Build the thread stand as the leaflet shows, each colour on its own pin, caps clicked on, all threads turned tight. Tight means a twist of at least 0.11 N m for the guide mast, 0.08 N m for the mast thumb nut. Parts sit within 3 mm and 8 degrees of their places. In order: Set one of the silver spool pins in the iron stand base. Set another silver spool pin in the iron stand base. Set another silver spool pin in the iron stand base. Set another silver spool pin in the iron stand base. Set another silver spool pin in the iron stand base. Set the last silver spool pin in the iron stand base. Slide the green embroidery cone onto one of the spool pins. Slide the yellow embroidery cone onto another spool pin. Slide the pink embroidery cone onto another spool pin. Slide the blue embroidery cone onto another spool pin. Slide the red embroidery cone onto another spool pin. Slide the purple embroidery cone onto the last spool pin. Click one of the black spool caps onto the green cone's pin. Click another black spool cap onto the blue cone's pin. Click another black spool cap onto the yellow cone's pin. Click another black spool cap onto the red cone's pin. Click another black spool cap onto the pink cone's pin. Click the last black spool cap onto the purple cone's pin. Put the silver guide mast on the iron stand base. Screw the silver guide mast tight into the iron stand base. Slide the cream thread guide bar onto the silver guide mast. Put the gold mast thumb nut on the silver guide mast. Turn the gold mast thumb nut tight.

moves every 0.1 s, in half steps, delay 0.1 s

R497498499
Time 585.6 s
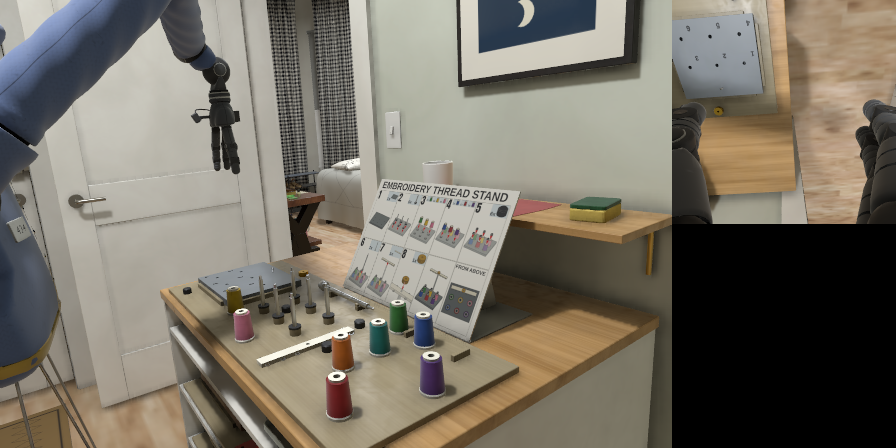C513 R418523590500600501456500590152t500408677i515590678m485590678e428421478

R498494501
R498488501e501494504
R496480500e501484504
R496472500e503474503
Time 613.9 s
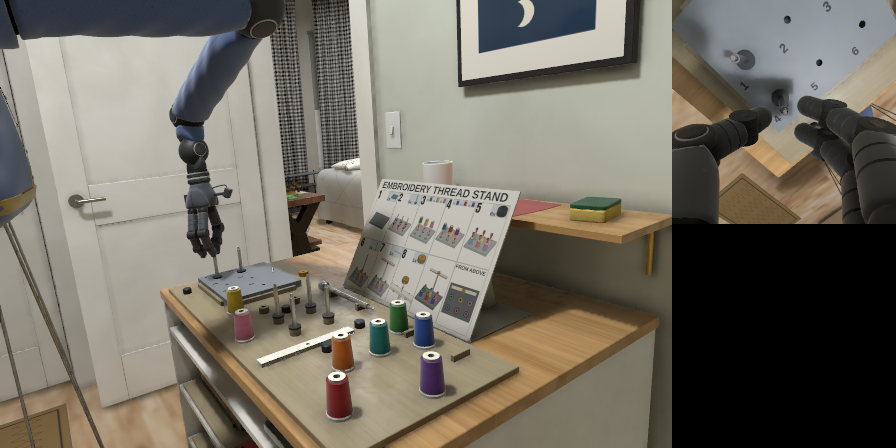C513 R409572554508599490481492402024t500476677i515523678m485522678e465438490

R566466439e526424436
R578488431e534444422
R581498427e540474411
R581498427e544490403
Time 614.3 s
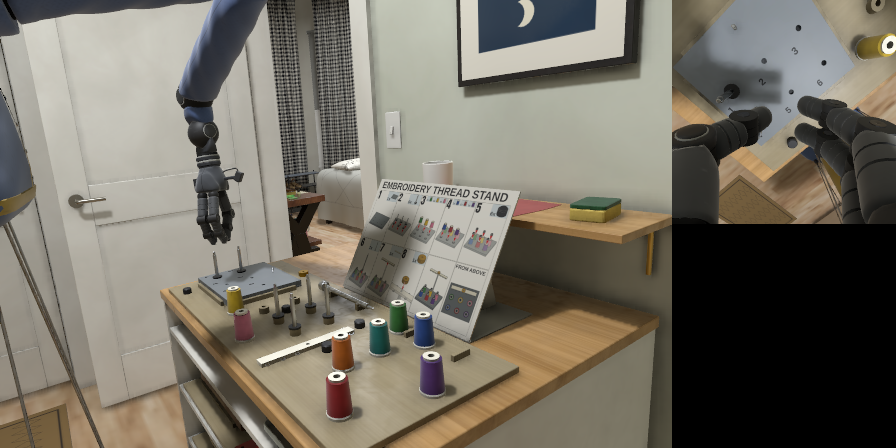C513 R422564542508599490481492402024t500476677i515523678m485522678e470424476

R581498427e538490405
R581496427
R581498427e537510393
R579498428500502500500e533512392
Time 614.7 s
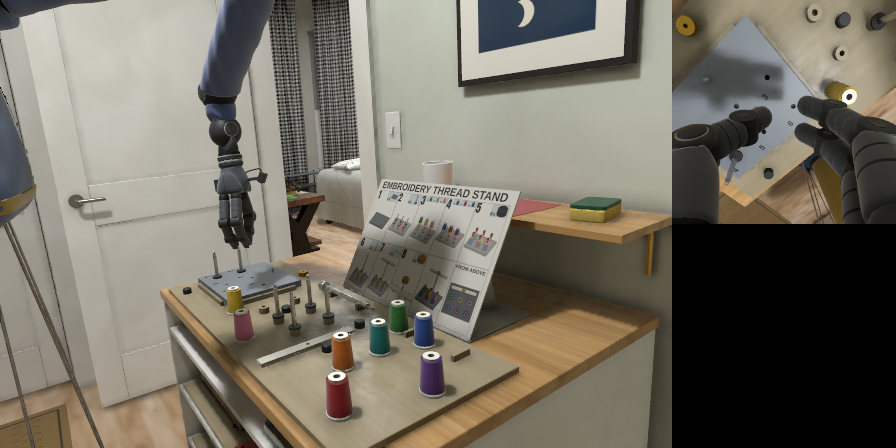C513 R440564527507599490481491402024t500476677i515523678m485522678e478421457

R580500425
R579498428
R579500428
R578504431
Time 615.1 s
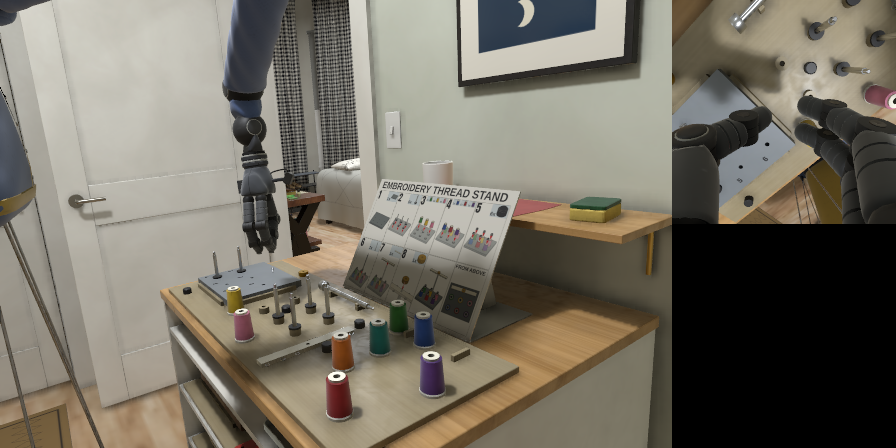C513 R457564511507599490480491402024t500476677i515523678m485522678e484422435

R577512433e508502417
R567520441e506508433
R543530462e505520464
R521530481
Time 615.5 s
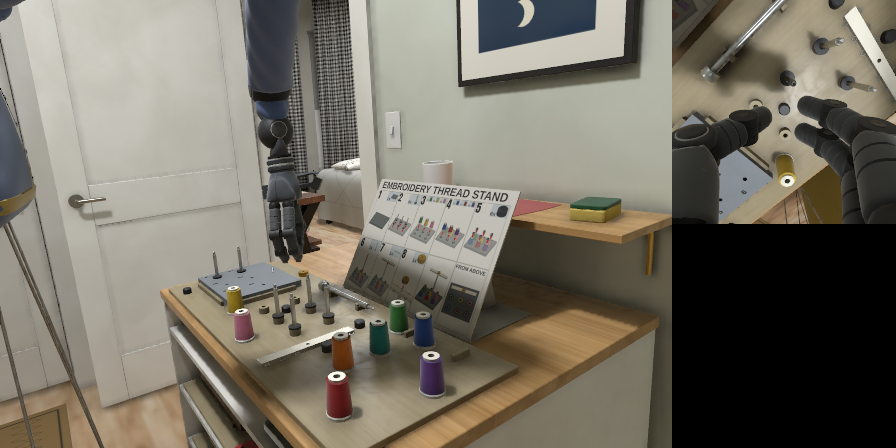C513 R474567497507599490480491402024t500476677i515523678m485522678e486422418

R504518494
hold
hold
hold
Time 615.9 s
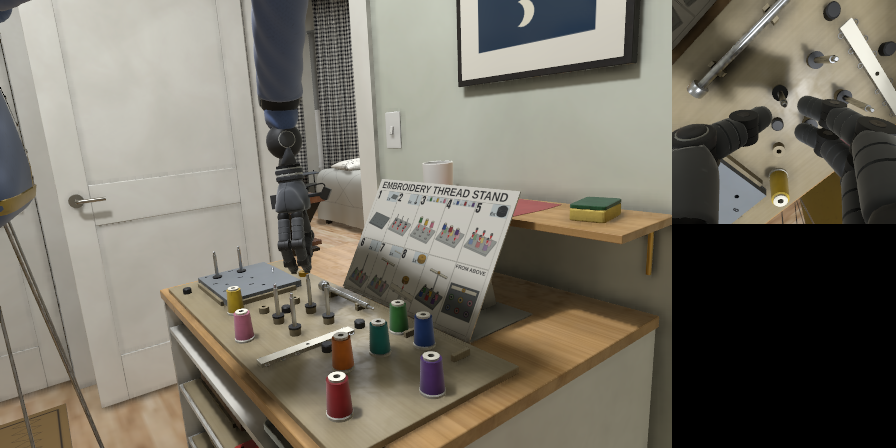C513 R477571495507599489480491402024t500476677i515523678m485522678e486425416

R498498501
hold
R499510503
R499524503500498500500e506538493
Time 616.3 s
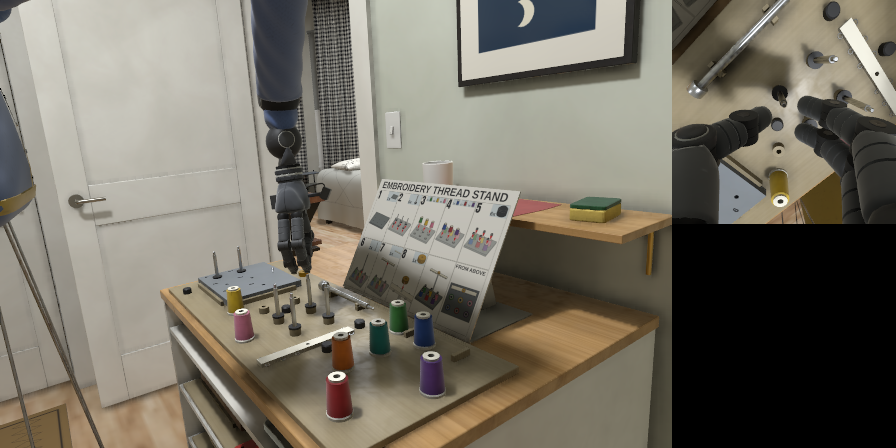C513 R477571495507599490480491402024t500476677i515523678m485522678e486425416

R498540501e508566488
R500552500500500500500e508568488
R497556499
R498552501
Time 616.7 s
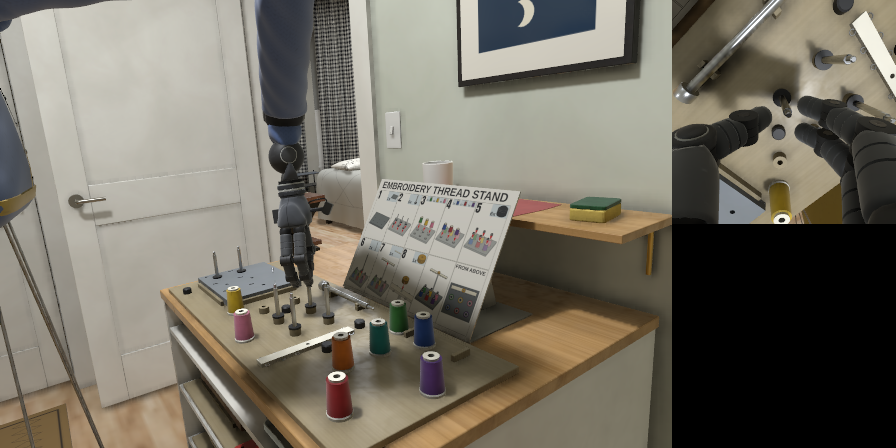C513 R477581495507599489481491402024t500476677i515523678m485522678e488435415

R496540501
R496528501
R496514501
R497504499
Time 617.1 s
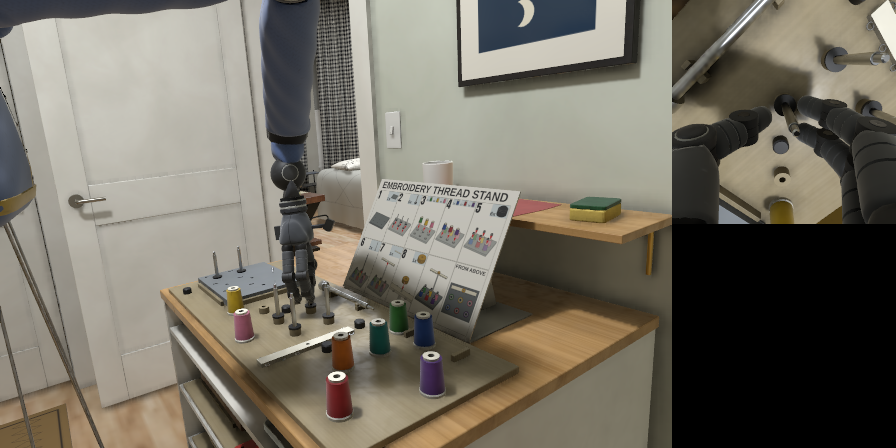C513 R477589495507599489481491402024t500476677i515523678m485522678e488442417

R498498501
hold
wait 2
Rt500506500i500495500m500496500
hold
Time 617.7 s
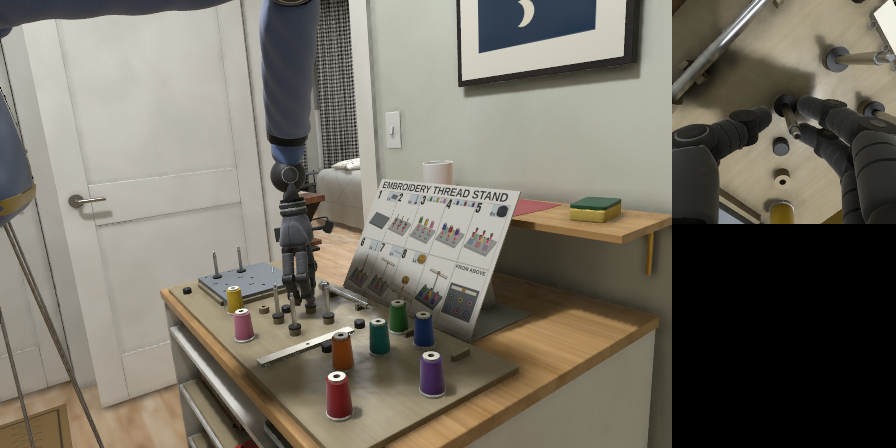C513 R477590495507599489481491402024t500476677i515523678m485522678e488443417

Rt500506500i500495500m500496500
Rt500506500i500495500m500496500
Rt500506500i500495500m500496500
Rt500506500i500495500m500496500
